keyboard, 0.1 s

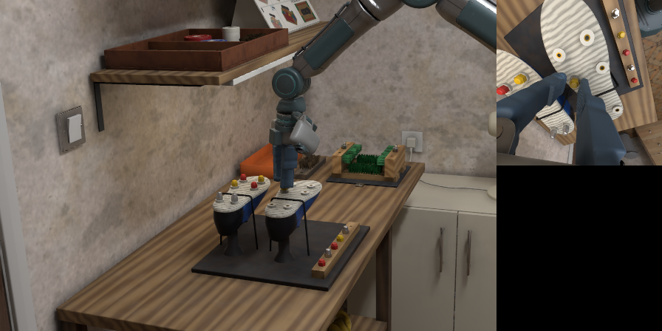R 65 559 1704, -9 100 -1, 36 2 -93, 23. Camera 1557, -1 29 96, 100 5 0

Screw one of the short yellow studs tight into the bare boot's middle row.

> d2 w2 i1 q13
